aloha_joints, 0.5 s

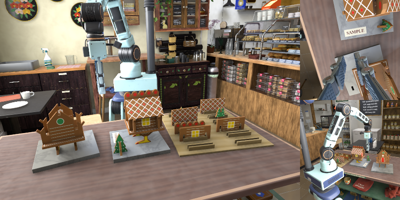R joints 27 23 23 96 -10 63 69, 513 -80 233, 0 0 -100, 94 33 0, 22. Torso joints 408. Base. Camera 1284 114 427, -95 0 -31, 1 100 -4
[0.475, 0.399, 0.401, 1.682, -0.175, 1.094, 1.212, 0.16, 0.408, 0.000, 0.000, 0.000]

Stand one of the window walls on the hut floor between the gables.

[0.295, 0.286, 0.438, 1.869, -0.142, 1.018, 1.485, 0.16, 0.408, 0.000, 0.000, 0.000]
